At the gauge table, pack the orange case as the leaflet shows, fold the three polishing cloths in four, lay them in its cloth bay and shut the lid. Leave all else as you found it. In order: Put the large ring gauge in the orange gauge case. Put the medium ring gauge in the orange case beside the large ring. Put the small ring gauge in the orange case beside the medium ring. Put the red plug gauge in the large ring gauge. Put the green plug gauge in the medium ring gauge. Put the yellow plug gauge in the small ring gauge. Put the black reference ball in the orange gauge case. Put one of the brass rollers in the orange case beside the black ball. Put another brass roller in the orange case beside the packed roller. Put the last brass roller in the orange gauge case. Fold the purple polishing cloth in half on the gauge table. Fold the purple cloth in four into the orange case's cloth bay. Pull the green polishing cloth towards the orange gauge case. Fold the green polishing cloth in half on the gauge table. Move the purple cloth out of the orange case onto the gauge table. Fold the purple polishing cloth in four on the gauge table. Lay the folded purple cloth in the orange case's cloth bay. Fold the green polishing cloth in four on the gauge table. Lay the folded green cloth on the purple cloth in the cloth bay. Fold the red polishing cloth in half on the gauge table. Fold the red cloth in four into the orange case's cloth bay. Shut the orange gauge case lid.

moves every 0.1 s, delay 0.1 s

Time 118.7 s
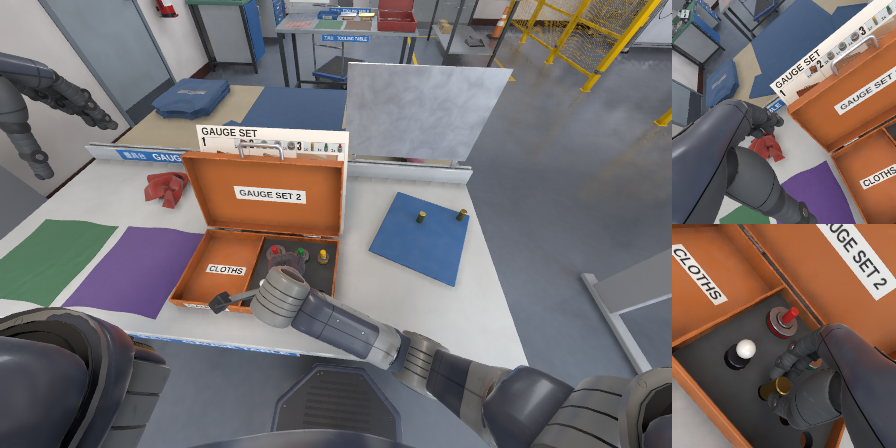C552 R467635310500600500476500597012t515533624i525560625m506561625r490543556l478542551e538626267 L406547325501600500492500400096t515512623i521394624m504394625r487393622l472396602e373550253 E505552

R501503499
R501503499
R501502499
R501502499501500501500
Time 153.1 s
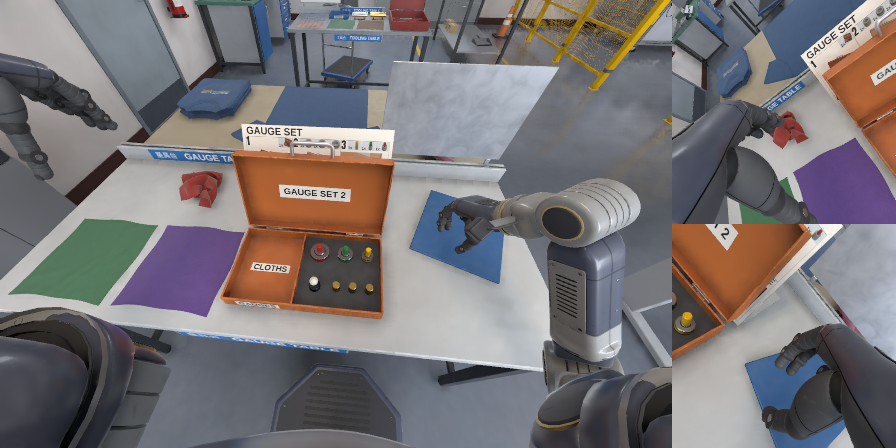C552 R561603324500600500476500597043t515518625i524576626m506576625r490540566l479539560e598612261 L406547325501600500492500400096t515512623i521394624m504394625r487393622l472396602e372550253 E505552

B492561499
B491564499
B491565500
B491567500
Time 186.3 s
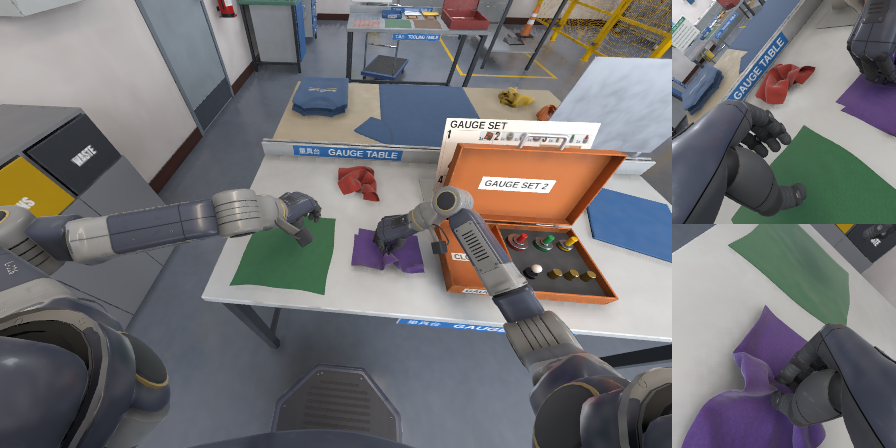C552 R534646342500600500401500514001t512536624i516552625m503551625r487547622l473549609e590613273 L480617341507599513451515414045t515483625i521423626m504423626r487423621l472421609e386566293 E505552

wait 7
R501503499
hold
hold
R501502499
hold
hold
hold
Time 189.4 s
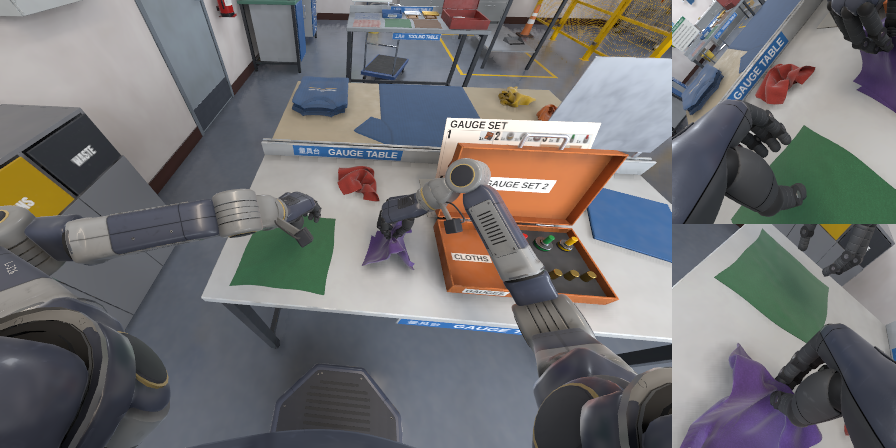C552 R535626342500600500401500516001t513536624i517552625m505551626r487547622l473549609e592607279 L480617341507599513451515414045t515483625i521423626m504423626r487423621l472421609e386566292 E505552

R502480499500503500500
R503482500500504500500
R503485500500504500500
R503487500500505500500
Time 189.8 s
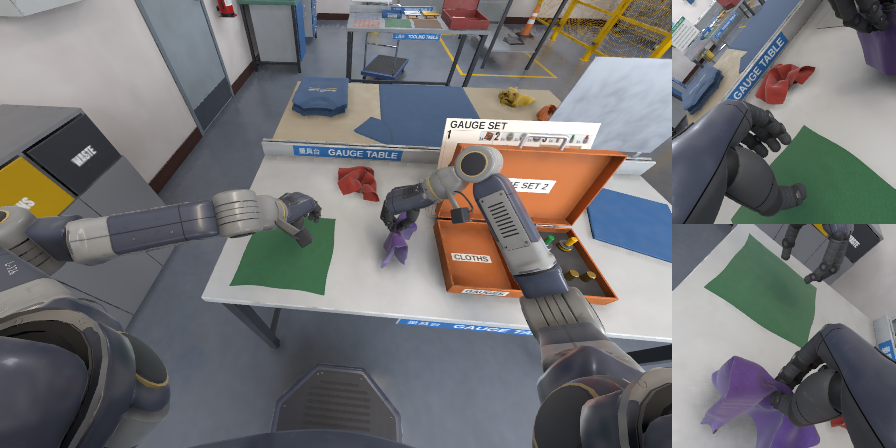C552 R536618342500600500402500521001t513536624i517552625m505551626r487547622l473549609e594603281 L480617341507599513451515414045t515483625i521423626m504423626r487423621l472421609e386566292 E505552

R505487500500507500500
R508488500500509500500
R510489500500511500500
R511490500500513500500
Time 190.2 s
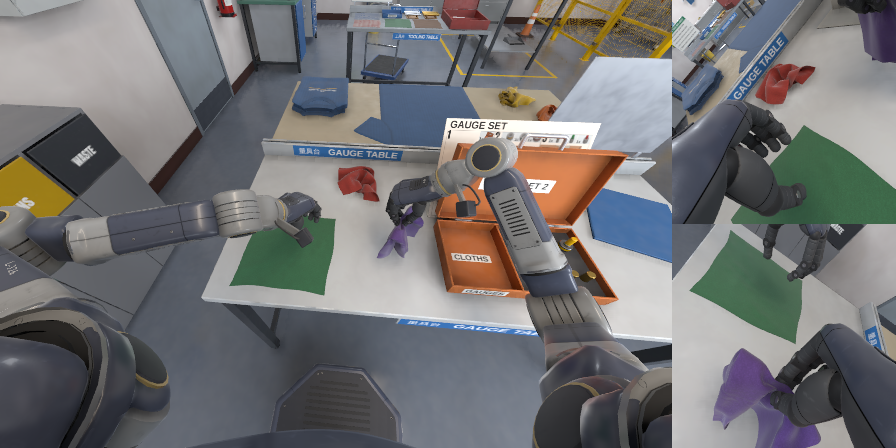C552 R538613342500600500405500532001t513536624i517552625m505551626r487547622l473549609e596602281 L480617341507599513451515414045t515483625i521423626m504423626r487423621l472421609e386566292 E505552

R512491500500515500500
R513492500500515500500
R513494500500514500500
R512496500500513500500
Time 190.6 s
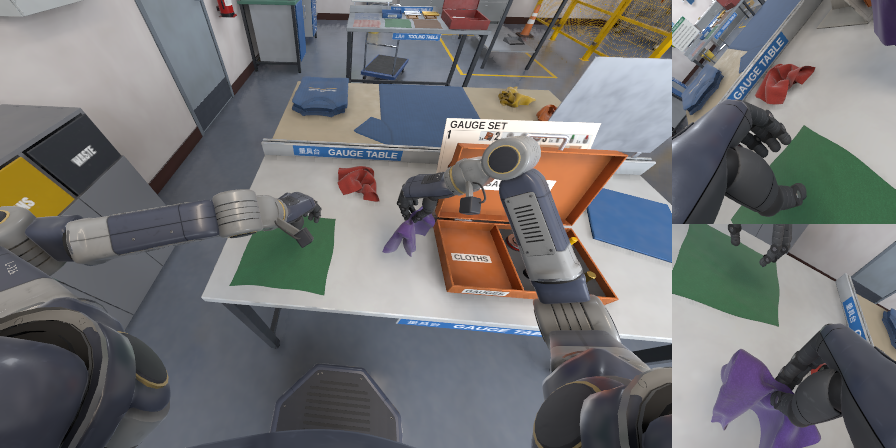C552 R544609343500600500415500553001t512536624i517551625m505551626r487547622l473549609e598602278 L480617341507599513451515414045t515483625i521423626m504423626r487423621l472421609e386566292 E505552

R509497500500511500500t506530487
R506497499500508500500
R503498499
Re503497500
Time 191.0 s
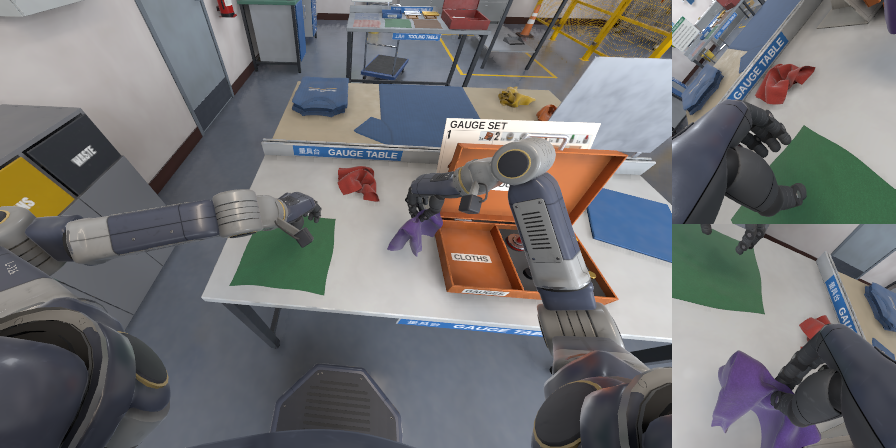C552 R547608343500600500424500564001t512536624i517551625m505552626r487547622l473549609e599603275 L480617341507599513451515414045t515483625i521423626m504423626r487423621l472421609e386566292 E505552

R500500499
hold
hold
hold
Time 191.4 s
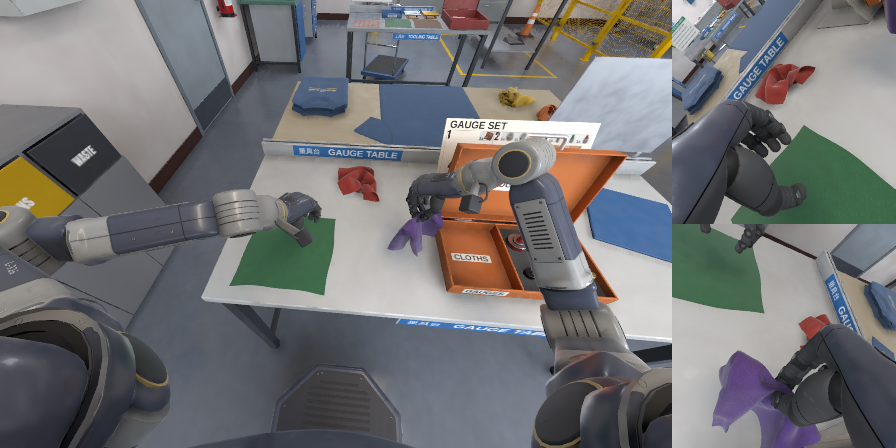C552 R547608343500600499423500564001t512536624i517551625m505552626r487547622l473549609e599603275 L480617341507599513451515414045t515483625i521423626m504423626r487423621l472421609e386566292 E505552

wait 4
R501499499500501500500
R504498496500503500500
R507496491500504500500
R511495487501506500500
R515494485501508500500
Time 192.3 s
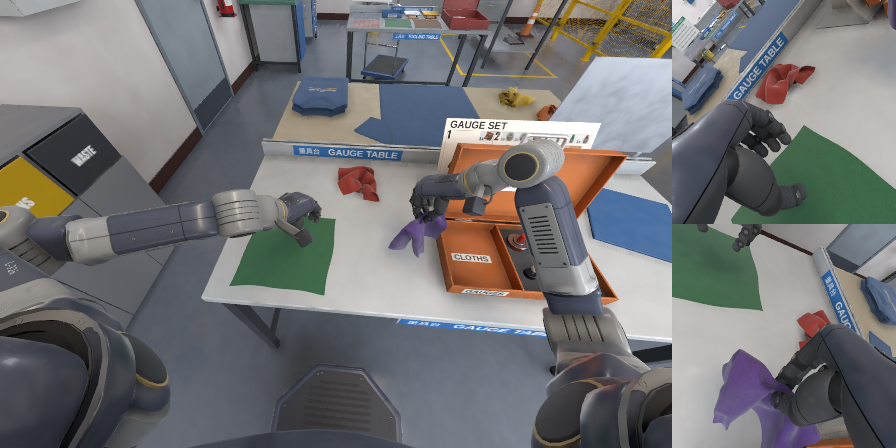C552 R550607341500600500427500568001t512536624i517551625m505552626r487547622l473549609e600603273 L480617341507599513451515414045t515483625i521423626m504423626r487423621l472421609e386566292 E505552

R516494485500509500500
R516494485499509500500
R517495485499509499500
R517496486500509499500
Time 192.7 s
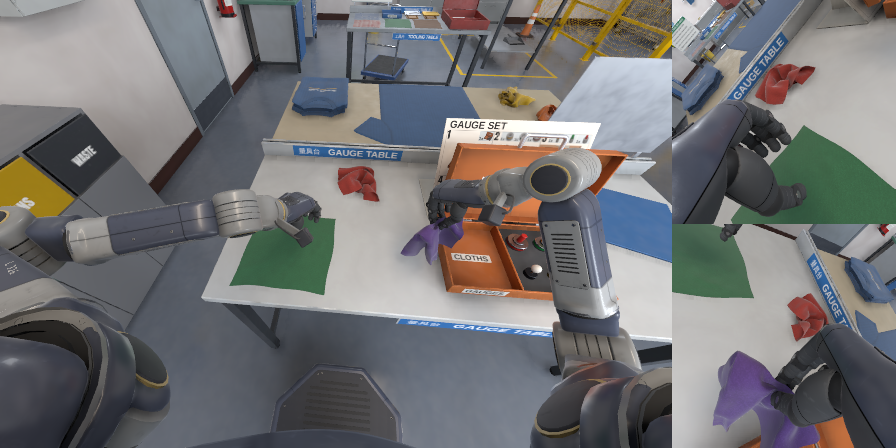C552 R557605335500600500437500577001t512536624i517551625m505552626r487547622l473549609e602606267 L480617341507599513451515414045t515483625i521423626m504423626r487423621l472421609e386566292 E505552

R517496487500509500500
R517496487500509500500
R517498488500509500500
R518499489500509500500e503503486
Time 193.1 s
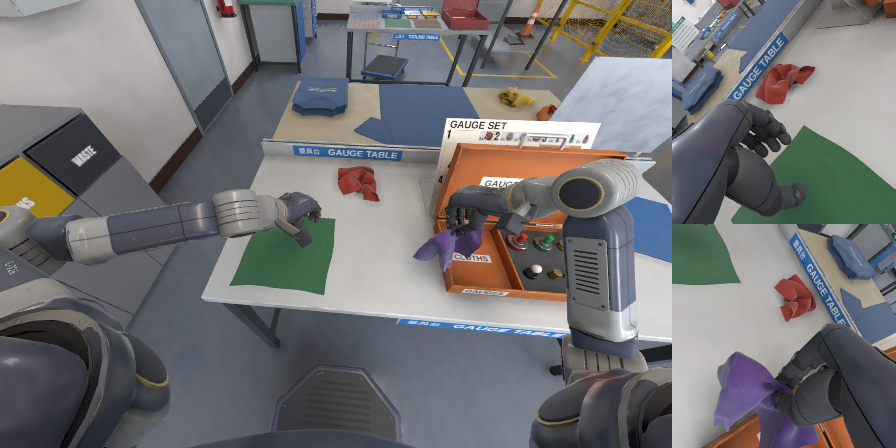C552 R565604329500600500448500586001t512536624i517551625m505552626r487547622l473549609e603608261 L480617341507599513450515414045t515483625i521423626m504423626r487423621l472421609e386566292 E505552

R519499488500509500500e504502485
R520499488500509499500
R521500488500510499500
R523500488500510500500
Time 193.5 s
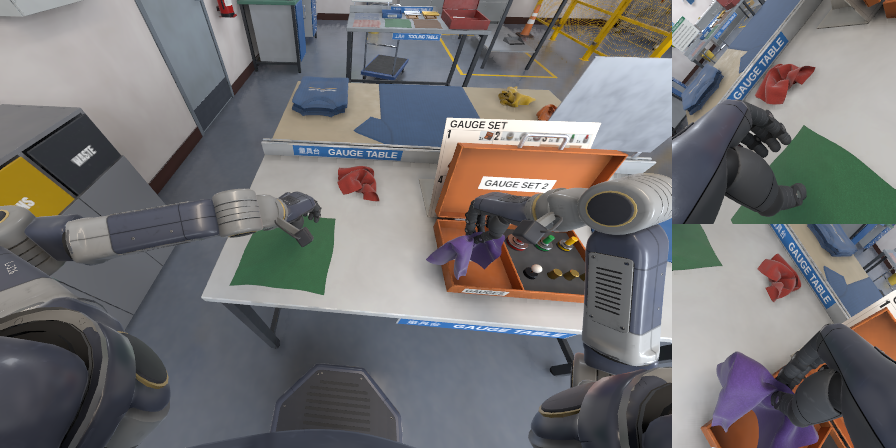C552 R573603324501600500461500592001t512536624i517551625m505552626r487547622l473549609e604609255 L480617341507599513451515414045t515483625i521423626m504423626r487423621l472421609e386566292 E505552

R523500489500510500500
R523501489499510500500e504499483
R522501490499509500500e508495480
R520501491500509500500e504498483
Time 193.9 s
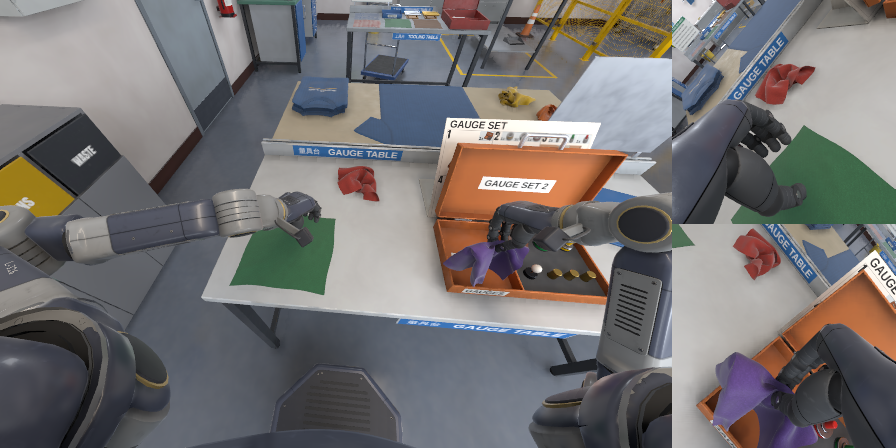C552 R585604319500600500477500597001t512536624i517551625m505552626r487547622l473549609e605610245 L480617341507599513450515414045t515483625i521423626m504423626r487423621l472421609e386566292 E505552

R518502492500509500500e499502488
R515503494500508499500e497503491
R512504496500507499500e496504493
R509508497500506500500e494507494
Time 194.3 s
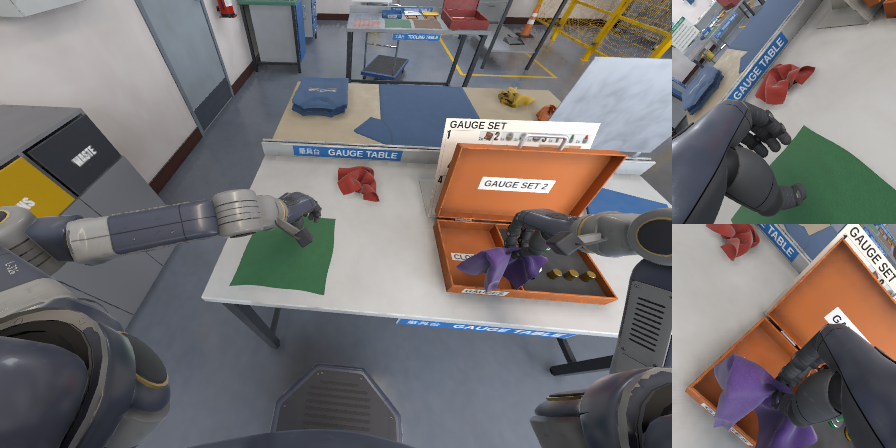C552 R592606317500600500490500599001t512536624i517551625m505552626r487547622l473549609e603611240 L480618341507599513451515414045t515483625i521423626m504423626r487423621l472421609e386566293 E505552

R508515498500506500500e489511492
R506521500500505500500
R503522503500503500500
R501520506499501499500
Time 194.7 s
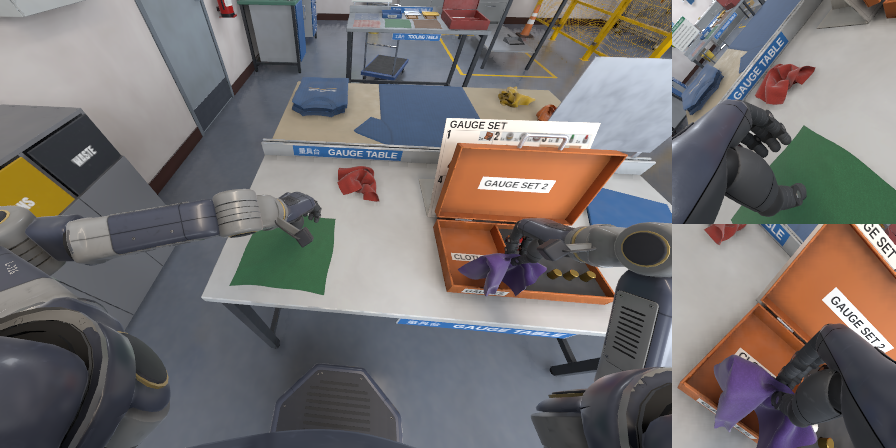C552 R595614318500600500497500600001t512536624i517551625m505552626r487547622l473549609e597617237 L480617341507599513450515414045t515483625i521423626m504423626r487423621l472421609e386566293 E505552

R501517511498500499500
R501516514497500500500
R501516514498500500500
R501516514498500499500
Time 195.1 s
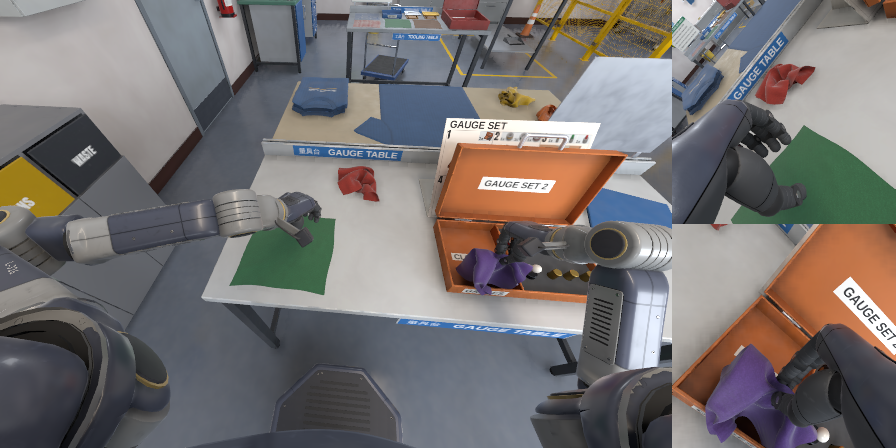C552 R595621322500600496497504600001t512536624i517551625m505552626r487547622l473549609e596617239 L480617341507599513450515414045t515483625i521423626m504423626r487423621l472421609e386566293 E505552

R501514514498500499500
R501513515498500500500
R501514516498500500500
R501514516498500500500
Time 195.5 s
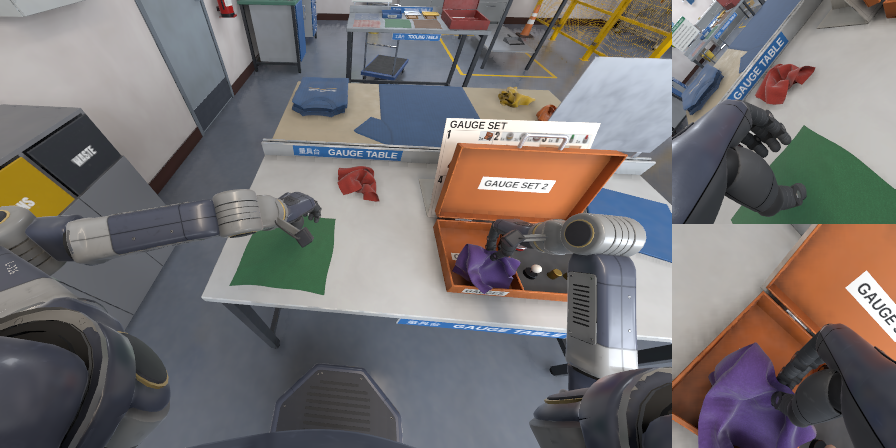C552 R596628329501600492497508600001t512536624i517551625m505552626r487547622l473549609e597617242 L480617341507599513451515414045t515483625i521423626m504423626r487423621l472421609e386566293 E505552

R501513515498500500500
R501513516498500500500
R501513516497500500500
R501513516
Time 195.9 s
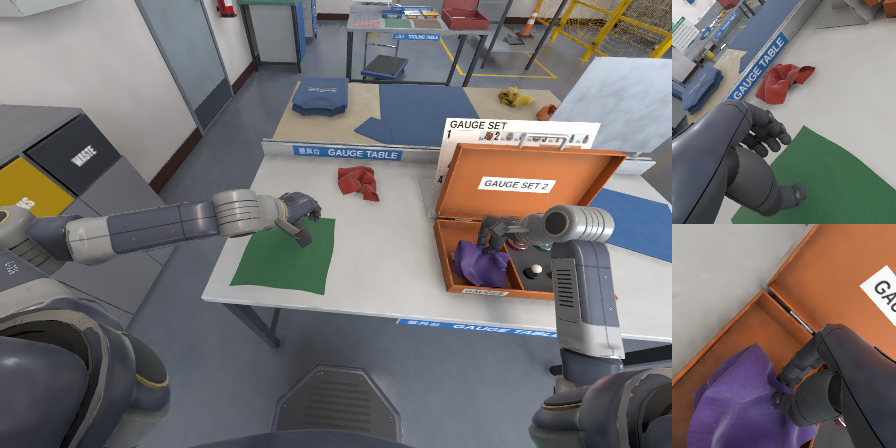C552 R596634337500599488496512599001t512536624i517551625m505552626r487547622l473549609e598616247 L480617341507599513451515414045t515483625i521423626m504423626r487423621l472421609e386566292 E505552

R501512516499501500500m500490495
R501511516
R501509516500500499500
R501508513
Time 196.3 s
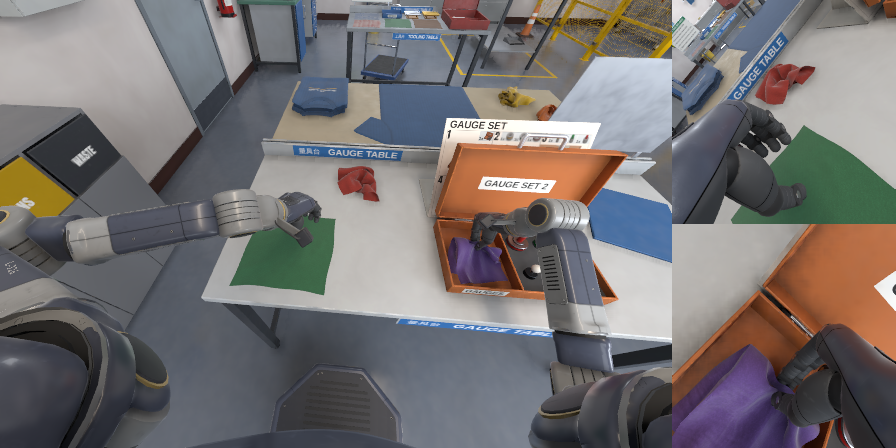C552 R597640345501599486497514599001t511536624i517551625m504552626r487547622l473549609e599614254 L480617341507599513451515414045t515483625i521423626m504423626r487423621l472421609e386566292 E505552

R501505510
R501503506
R500501503
hold
